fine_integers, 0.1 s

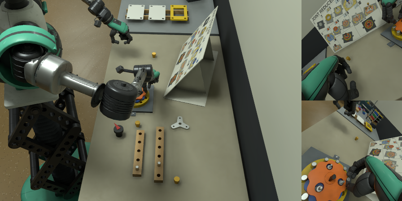R 435 -37 57, 2 2 -100, 49 87 2, 13, tips 15 33 124, 25 60 125, 6 61 126, -10 42 56, -22 41 51. L 396 258 100, 1 0 -100, -94 34 -1, 11, tips 17 -28 106, 17 -66 108, 6 -44 74, -10 -40 66, -21 -39 59. Base. Camera 141 -1041 1051, 21 67 -72, 95 -30 0
43501,-3696,5712,8010,30269,359,1279,1487,3268,12359,2458,5972,12514,605,6122,12554,-1005,4219,5622,-2169,4136,5085,39580,25806,9961,-18068,25667,-98,1111,1713,-2841,10605,1750,-6554,10766,615,-4350,7409,-989,-4030,6584,-2091,-3947,5923,0,0,0

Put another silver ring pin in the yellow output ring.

43515,-3689,6580,8009,30267,371,1343,1496,3162,12358,2455,5947,12468,604,6193,12511,-1016,4240,5599,-2129,4137,5080,39592,25800,9959,-18068,25668,-94,1106,1804,-2826,10627,1753,-6581,10749,612,-4371,7357,-994,-4034,6564,-2107,-3911,5921,-3,-1,1
